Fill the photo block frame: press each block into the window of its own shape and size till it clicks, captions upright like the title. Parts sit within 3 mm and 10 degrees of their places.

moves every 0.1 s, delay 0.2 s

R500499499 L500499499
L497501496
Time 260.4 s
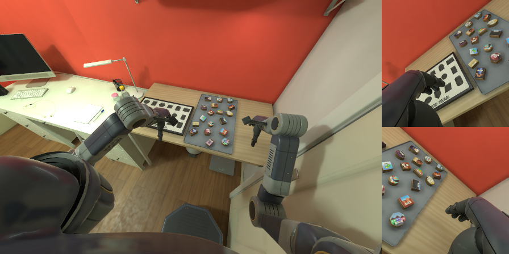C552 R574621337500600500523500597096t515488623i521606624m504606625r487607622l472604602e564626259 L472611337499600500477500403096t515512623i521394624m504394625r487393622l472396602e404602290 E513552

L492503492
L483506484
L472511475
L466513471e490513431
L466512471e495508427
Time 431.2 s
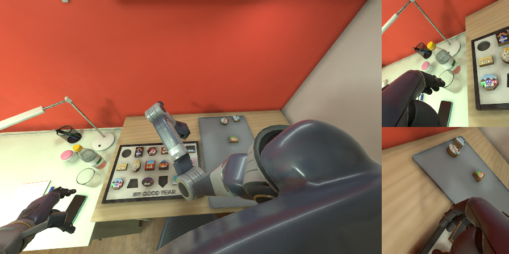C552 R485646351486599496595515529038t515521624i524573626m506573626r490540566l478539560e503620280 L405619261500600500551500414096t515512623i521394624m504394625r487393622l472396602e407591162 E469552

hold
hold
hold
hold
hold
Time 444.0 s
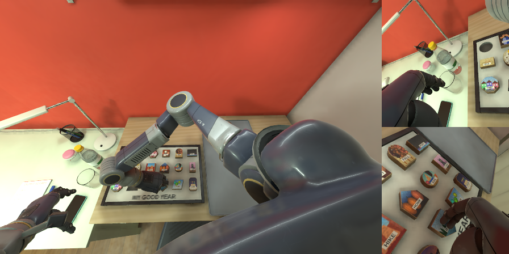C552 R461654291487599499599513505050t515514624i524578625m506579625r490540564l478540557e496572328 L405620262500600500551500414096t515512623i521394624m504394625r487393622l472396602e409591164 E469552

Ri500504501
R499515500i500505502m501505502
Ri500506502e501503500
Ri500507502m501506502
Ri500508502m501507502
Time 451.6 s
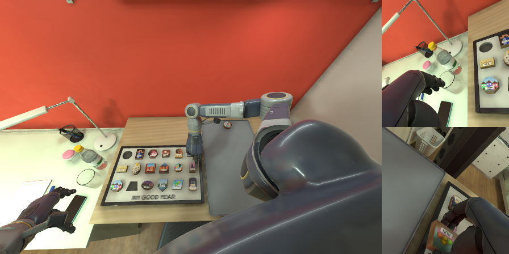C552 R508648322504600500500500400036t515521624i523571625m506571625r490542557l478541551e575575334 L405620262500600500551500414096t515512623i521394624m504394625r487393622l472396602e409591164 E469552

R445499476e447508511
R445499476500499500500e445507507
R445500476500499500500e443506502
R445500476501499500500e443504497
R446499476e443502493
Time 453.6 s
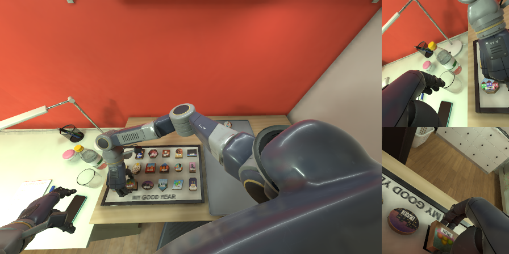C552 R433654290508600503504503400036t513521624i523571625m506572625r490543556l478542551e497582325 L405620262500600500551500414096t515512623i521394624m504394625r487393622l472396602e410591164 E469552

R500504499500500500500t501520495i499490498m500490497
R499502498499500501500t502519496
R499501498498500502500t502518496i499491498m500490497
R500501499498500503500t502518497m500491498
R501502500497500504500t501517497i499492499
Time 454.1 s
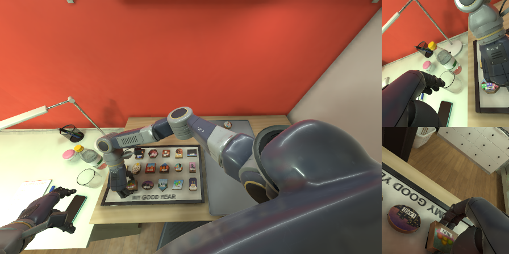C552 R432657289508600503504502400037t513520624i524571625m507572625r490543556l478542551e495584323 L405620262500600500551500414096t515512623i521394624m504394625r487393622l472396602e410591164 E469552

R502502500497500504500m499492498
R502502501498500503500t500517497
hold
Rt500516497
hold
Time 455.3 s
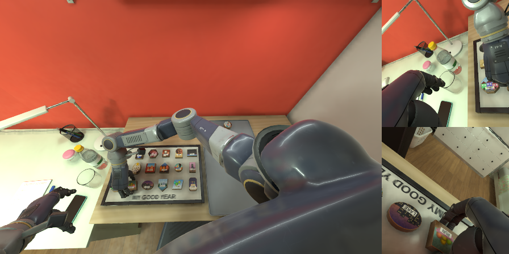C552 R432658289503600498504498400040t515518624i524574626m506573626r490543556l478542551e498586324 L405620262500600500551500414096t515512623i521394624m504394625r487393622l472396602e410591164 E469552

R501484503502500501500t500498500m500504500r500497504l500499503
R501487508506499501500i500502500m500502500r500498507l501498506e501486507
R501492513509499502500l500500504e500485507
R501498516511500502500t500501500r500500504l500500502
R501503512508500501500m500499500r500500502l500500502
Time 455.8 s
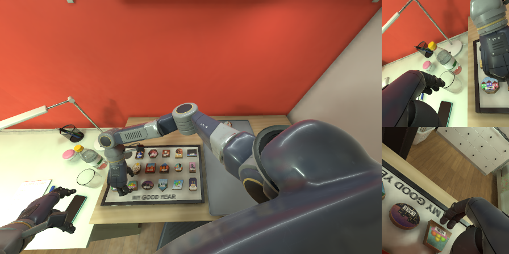C552 R432652292501600505505505400049t515514624i524578626m506579626r490540561l479540555e499582327 L405619262500600500551500414096t515512623i521394624m504394625r487393622l472396602e410591164 E469552

R501506505t500501500r500500502
R501510500501500501500r500500502
R502515499l500500502
R502517501i499502500m500502500
R501516502
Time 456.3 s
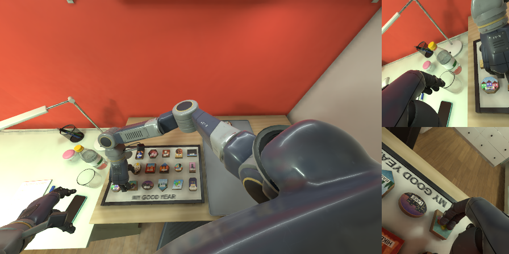C552 R432654296499599513505513401046t515515624i524576625m506576625r490540565l478540558e499580328 L405620262500600500551500414096t515512623i521394624m504394625r487393622l472396602e409591164 E469552

Ri499506501m500506501l501499501
Ri499507502m500507502
Ri499508503m500508502
R501506503t500492500i499518502m500518502
R501493503t500491500i499521502m501521502
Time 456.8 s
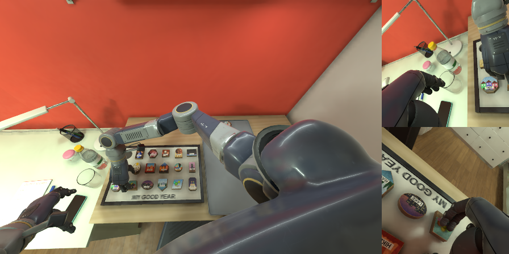C552 R431655296499599511505511401044t515515624i524574623m506574624r490540566l479539560e499582328 L405620262500600500551500414096t515512623i521394624m504394625r487393622l472396602e409591165 E469552

R504487503502501500500i499521500m501519500e505489508
R510487505502503500500i500506499m500505499
R522490512501507500500i501495500m500495500
R535493521499510501500i501492500m500492500
R545496529498513501500m500494500e554500523
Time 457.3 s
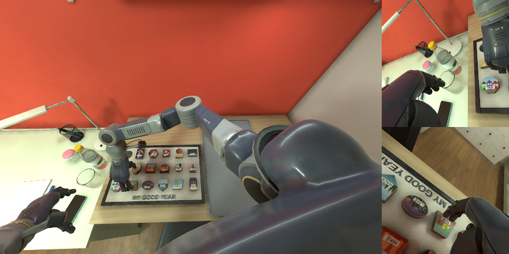C552 R435650298500599514501514401073t515507624i523594625m506595625r490540566l479539560e503578330 L406619262500600500551500414096t515512623i521394624m504394625r487393622l472396602e410591164 E469552

R551498533498515500500i500497500e563498520
R553498535498516500500e566501513
R553499535498517500500e567502506
R554500535498517500500e567501499
R555500535498516500500e563500493
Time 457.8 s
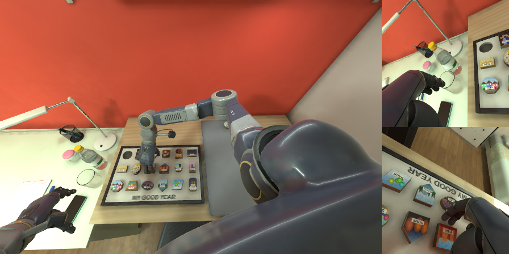C552 R460648316502599510474510404066t515506624i524587625m506587625r490540566l479539560e533579341 L405620262500600500551500414096t515512623i521394624m504394625r487393622l472396602e410591164 E469552

R555500535498516500500e559500487
R554500536499517500500e555498483
R554500536499517501500e550497480
R554499535498516501500e544498478
R554499535498516501500e538498477
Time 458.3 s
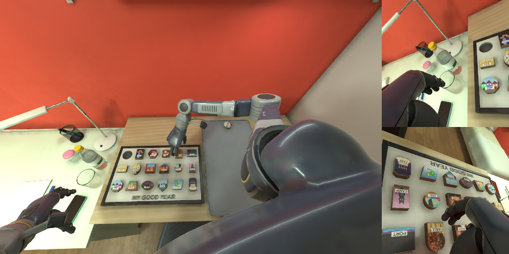C552 R490648336503600506444507417066t515506624i524587625m506587625r490540566l479539560e568578336 L405620262500600500551500414096t515512623i521394624m504394625r487393622l472396602e409591164 E469552

R554500535499517501500e532499477
R554500535499517500500e526499479
R553500535499516501500e520499482
R553499535499516501500e515500485
R554499535499516501500e511499489
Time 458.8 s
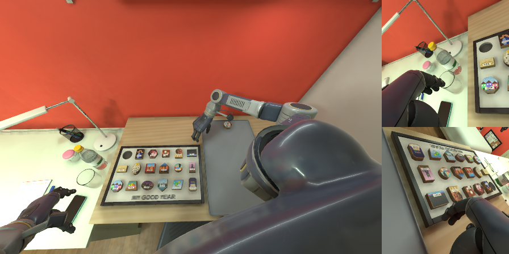C552 R520648356502600502421503439066t515506624i524587625m506587625r490540566l479539560e589578323 L405619262500600500551500414096t515512623i521394624m504394625r487393622l472396602e409591164 E469552

R554500535500517501500e507499493
R554501535500517501500e502500498
R550504532500515501500e497502503
R542508527500513501500e492504509
R531510520500510500500e490504509
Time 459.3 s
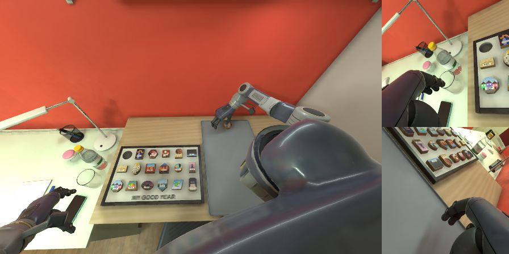C552 R550649376499600500405499467066t515506624i524587625m506587625r490540566l479539560e594578318 L405620262500600500551500414096t515512623i521394624m504394625r487393622l472396602e409591164 E469552

R519511512500506500500e490504508
R509508506
R503503501
hold
hold
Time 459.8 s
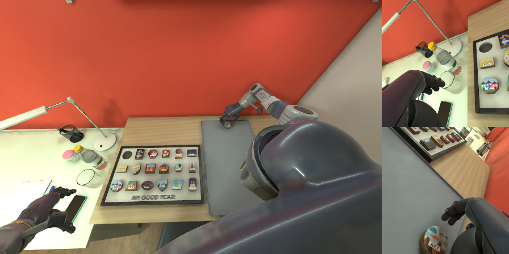C552 R562654384498600499402497480066t515506624i524587625m506587625r490540566l479539560e590580321 L405619262500600500551500414096t515512623i521394624m504394625r487393622l472396602e409591164 E469552

hold
R500499499500501500500
R499499499
hold
hold
R500501499i500499500m500499500
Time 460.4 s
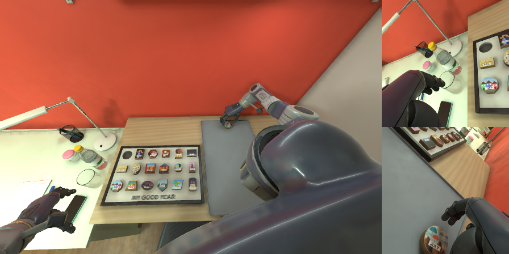C552 R562654384498600499402498481066t515506624i524587625m506587625r490540566l479539560e590580321 L405619262500600500551500414096t515512623i521394624m504394625r487393622l472396602e409591164 E469552

R499511499501499500500t500505500i500495500m500495500
R498520498
R499515498t500505500i500495500m500495500
Rt500504500i500495500m500495500
Rt500504500i500495500m500495500
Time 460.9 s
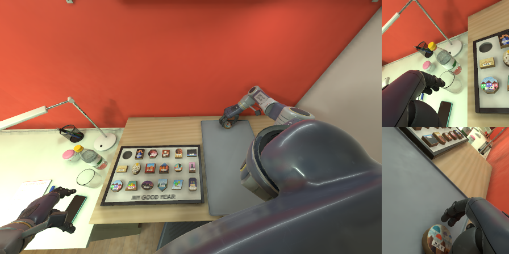C552 R562659384498600500402498480058t515510624i524583625m506584625r490540566l479539560e588582322 L405619262500600500551500414096t515512623i521394624m504394625r487393622l472396602e409591164 E469552

Rt500504500i500495500m500495500
Rt500504500i500495500m500495500
R500497499t500499500i500499500m500495500
R500488499t500509499i500496499m500497499l500500499
R499479499t502527495i499489498m500490497r500500497l500500498
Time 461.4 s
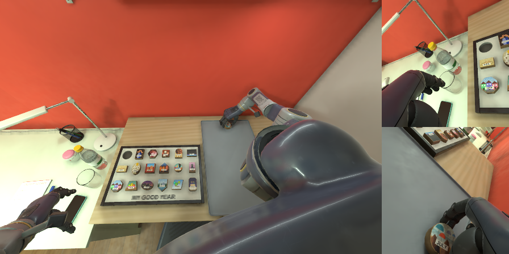C552 R562660384498600500402498480048t515513625i524577626m506577625r490540566l479539560e588583322 L405619262500600500551500414096t515512623i521394624m504394625r487393622l472396602e409591164 E469552

R493477497500502500500t504542487i498481495m499483494l501500497
R485480493499505500500t504543485i498479495m499480493r500500497e514490490
R472485489499510499500t504544485i498476494m499478493r500500497l501501497e517492484
R459490484500514499500t504543485m500478492r500500497e517499481
R448495480500517500500r500500497l500500498e514503481
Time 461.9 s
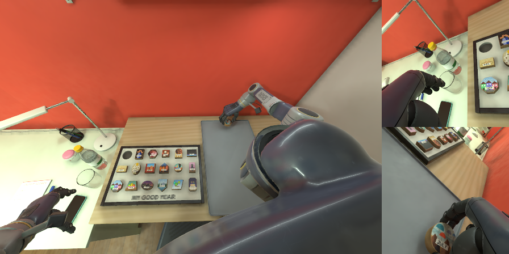C552 R558651383498600500401498483044t515517624i524576625m506576625r490540563l479539557e593579319 L405619262500600500551500414096t515512623i521394624m504394625r487393622l472396602e409591164 E469552

R441497477500520500500r500500497l500500498e510500487
R438498476499521500500e506495494
R439499477499520500500t505544484i496477494r500501497l500501498e500490505
R445500480500518500500e495485514
R450499481500517500500e489482521
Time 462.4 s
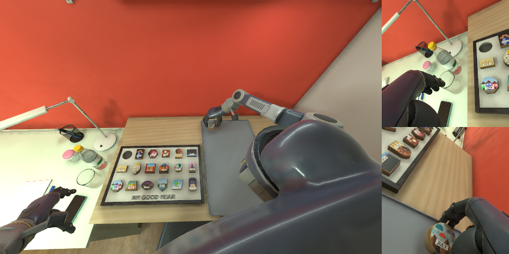C552 R530648372500600499401500517044t514516624i525575625m506575625r491540559l479540554e600578311 L405619262500600500551500414096t515512623i521394624m504394625r487393622l472396602e409591164 E469552

R453499482499516501500r499501499l500501499e485485523
R454499481499516501500e482508517
R454500481499516500500e480533509
R450499482500517500500t506544484r500502499l500501499e471543509
R444499481500520500500e458544513
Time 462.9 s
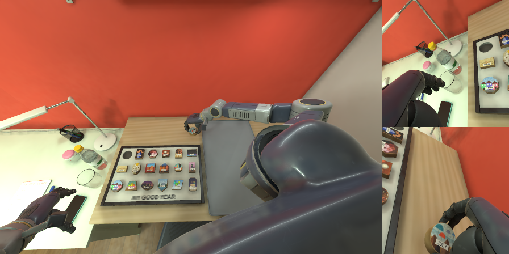C552 R502649361500600497412501547044t515516624i525575625m506575625r490542557l478541552e593573321 L405620262500600500551500414096t515512623i521394624m504394625r487393622l472396602e409591164 E469552

R440499479500522500500e446542515
R439500478500522500500e437536515
R439500478500521500500e430527514
R440500478499521500500e424519510
R440500477499521500500e421511505
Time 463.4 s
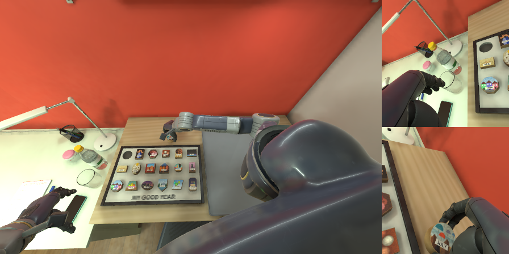C552 R470648350498600496435502576044t515516624i525575625m506575625r490543556l478542551e568595328 L405620262500600500551500414096t515512623i521394624m504394625r487393622l472396602e409591164 E469552

R440500477500521501500e419503498
R440500477500521501500e420496491
R440500477500520501500e420490483
R445503478500518501500e428488477
R452506480500516501500e439488472
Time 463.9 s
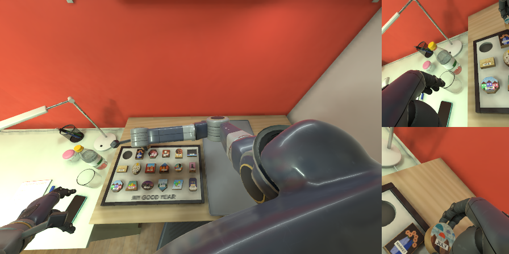C552 R437649338496600496470503595044t515516624i525575625m506575625r490543556l478542551e525600329 L405620262500600500551500414096t515512623i521394624m504394625r487393622l472396602e410591164 E469552

R466507485500512501500e456490475
R480506491500507501500
R491504496500503501500
hold
hold
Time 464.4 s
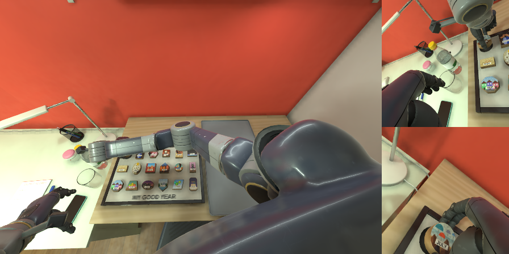C552 R414652330495600496497504600044t515516624i525575625m506575625r490543556l478542551e496594317 L405620262500600500551500414096t515512623i521394624m504394625r487393622l472396602e410591164 E469552

hold
hold
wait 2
R502500500
hold
hold
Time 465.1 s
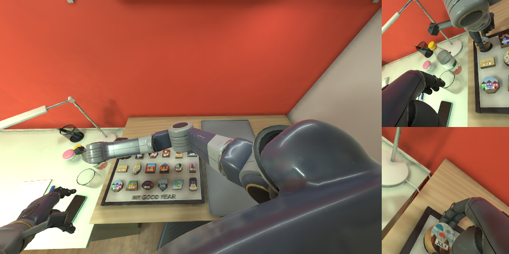C552 R413653329494600496497504600044t515516624i525575625m506575625r490543556l478542551e495594316 L405620262500600500551500414096t515512623i521394624m504394625r487393622l472396602e410591164 E469552

R503505501499502500500
R504510502499503499500t505537488i496480495m500483494
R503509501t504531492i497483497m500486496
R501505501500501500500t503527494i497485497m500488497
R502503501t502524495i498487498m500489498
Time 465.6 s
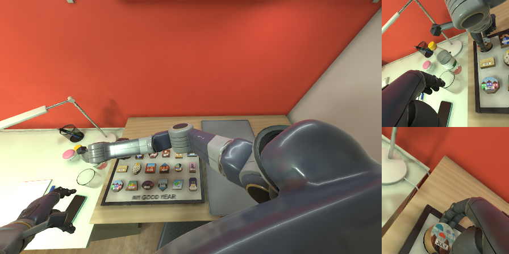C552 R414655330495600495499505600044t516516624i524575625m506575625r490543556l478542551e495595315 L405620262500600500551500414096t515512623i521394624m504394625r487393622l472396602e410591164 E469552

R503501502501500500500t501521496i498487498m500490498
R503500502502500498500t501520497i498488498m500491498
R502500501503500497500t501519497
R501501499504500497500t501519497i498490498m501493498
R501502499504500497500t501518497
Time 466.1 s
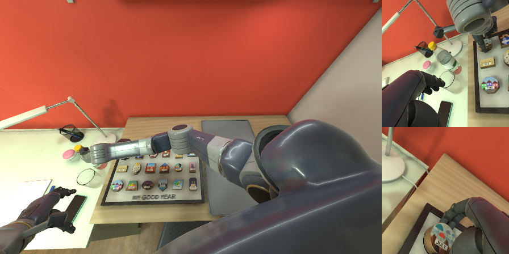C552 R414657331496600497500503600045t516515625i524575626m506575626r490543556l478542551e494595314 L405620262500600500551500414096t515512623i521394624m504394625r487393622l472396602e410591164 E469552

R501501499503500498500t500518497m501494498
Ri499491498
hold
Rt500517497
Rt500513498i499493499m500495499
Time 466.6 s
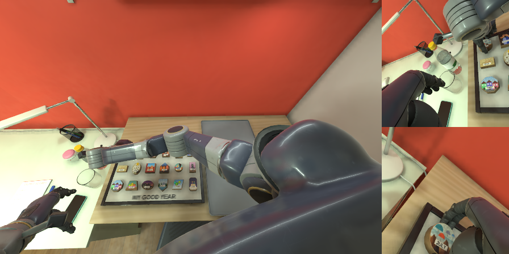C552 R414658331501600502500498600046t516515625i523575625m507575625r490543556l478542551e491594312 L405620262500600500551500414096t515512623i521394624m504394625r487393622l472396602e410591164 E469552

Rt500504500i499498500m500498500
R502501500t500499500i500501500m500501500
Rt500498500i500502500m500502500
R502499499t500497500i500503500m500504500
R501492499t500496500i500504500m500505500
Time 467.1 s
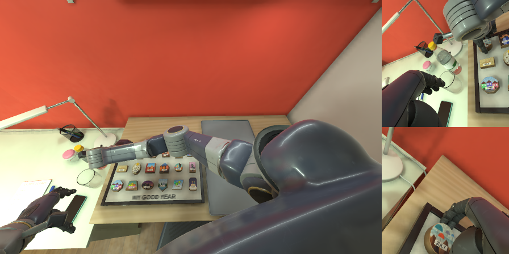C552 R414658331501600502500498600048t516513625i524576625m507576626r490543556l478542551e491594312 L405620262500600500551500414096t515512623i521394624m504394625r487393622l472396602e410591164 E469552

R501485499499500500500t499497500i500504500m500505500r500498504l501498502
R500484493496500500500t499500500i500503500r500499503l501497504
R500488485493500501500i500502500r500498507l500499504
R500494481490500501500r500499504l500499503
R500500481490500500500
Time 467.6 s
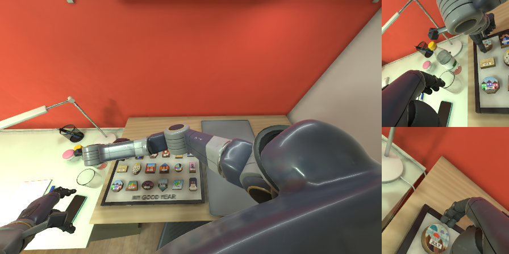C552 R414653328501600498500502600057t516510625i524581625m507582626r490542559l479540554e492593313 L405620262500600500551500414096t515512623i521394624m504394625r487393622l472396602e410591164 E469552

R500504488494500500500r500500502l500500502
R501508496l500500502
R501512499r500500502
R502516499499500500500r500500502l501500502
R502517498m500502501
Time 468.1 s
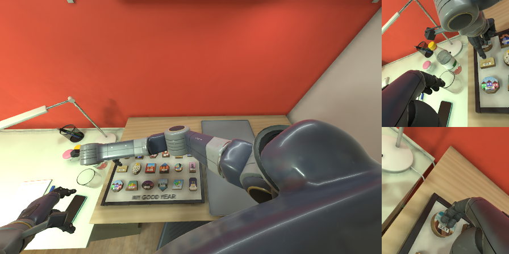C552 R413654322500599487500513599055t516511625i523581625m506581625r490541564l478539557e491594312 L405619262500600500551500414096t515512623i521394624m504394625r487393622l472396602e410591164 E469552

Ri501503501m500504501r500499501
Ri501504501l500500501
Rm501505502
R503513498t500497500i502509502m501509502
R503501498t500491500i502517501m501517501e502498504
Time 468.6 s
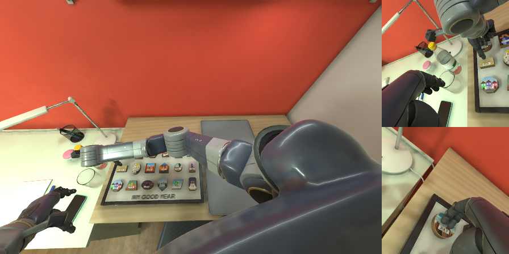C552 R412654323499599490501510599054t515511625i523580624m506580624r490540566l479539559e490594312 L405620262500600500551500414096t515512623i521394624m504394625r487393622l472396602e409591165 E469552

R504489499i502519500m501519501e503494508
R508482503i501516499m501515500
R514478503i499500500m500501500
R528481505i499494500m500494500
R540486509i499493500m499493500
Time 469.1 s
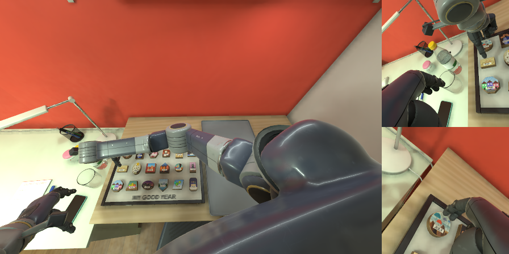C552 R416649322500599487500513599082t515502625i525599625m507599626r490540566l479539559e493593314 L405620262500600500551500414096t515512623i521394624m504394625r487393622l472396602e410591164 E469552

R548492512e541513521
R553495513e547513519
R555492514e549512516
R556488514e550510512
R557485513e550508508
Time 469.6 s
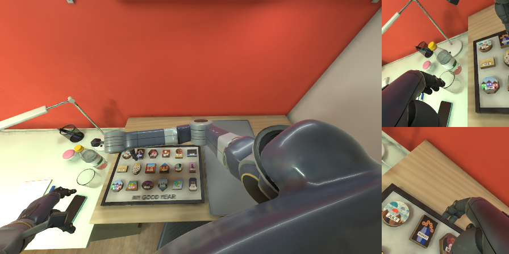C552 R436644327499599486500514599075t515502625i524592625m506592626r490540566l479539559e512599325 L405620262500600500551500414096t515512623i521394624m504394625r487393622l472396602e410591164 E469552

R556484513e550506505
R556484514e550504502
R556484514e551502499
R556484514e551500495
R555485513e550498491
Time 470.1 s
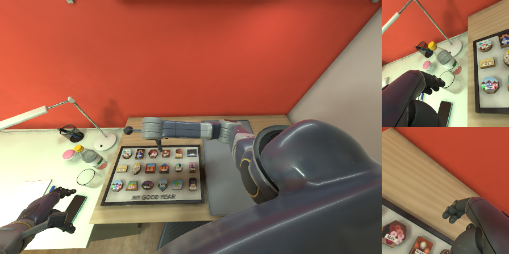C552 R469634336499599486500514599075t515502625i524592625m506592626r490540566l479539559e540603329 L405620262500600500551500414096t515512623i521394624m504394625r487393622l472396602e410591164 E469552

R549486511e545497489
R541488510e537497489
R528492507e525497491
R516495503e514498495
R507498501
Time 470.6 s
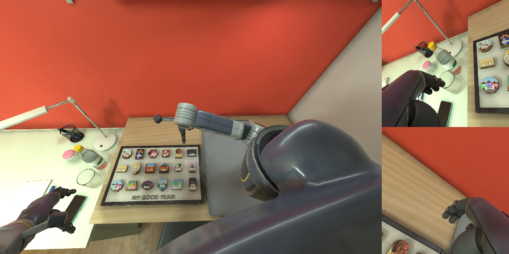C552 R495627343500599486500514599075t515502625i524592625m506592626r490540566l479539559e566603323 L405619262500600500551500414096t515512623i521394624m504394625r487393622l472396602e409591164 E469552

hold
hold
R501499499
hold
hold
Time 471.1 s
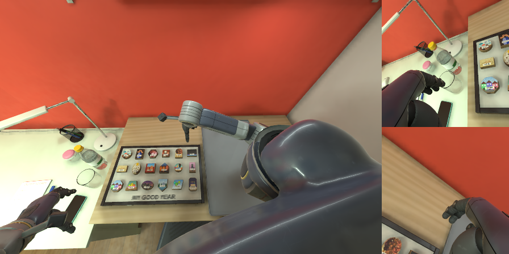C552 R498626343500599486500514599075t515502625i524592625m506592626r490540566l479539559e570602322 L405620262500600500551500414096t515512623i521394624m504394625r487393622l472396602e409591164 E469552

hold
hold
hold
hold
hold
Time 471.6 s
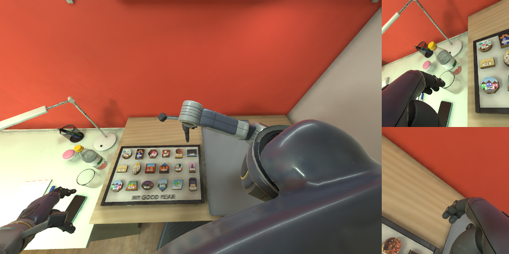C552 R498626343500599486500514599075t515502625i524592625m506592626r490540566l479539559e570602322 L405620262500600500551500414096t515512623i521394624m504394625r487393622l472396602e409591164 E469552

done
